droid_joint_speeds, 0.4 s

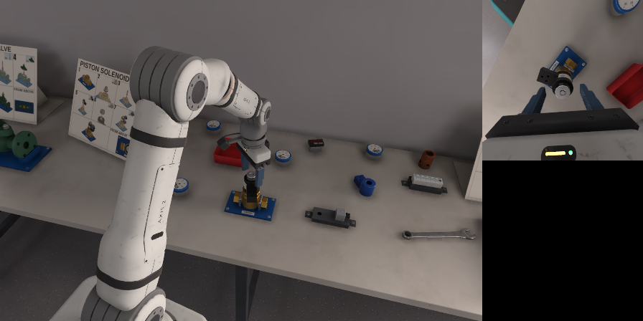R joints 4 26 106 0 48 33, 567 -32 141, 0 0 -100, 60 80 0, 68. Torso joints 537. Base. Camera -113 -298 849, 68 30 -67, 41 -91 1

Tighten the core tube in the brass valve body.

[0.00, 0.00, 0.00, 0.01, -0.01, -1.99, 0.38, 0.000, 0.000, 0.000, 0.000]
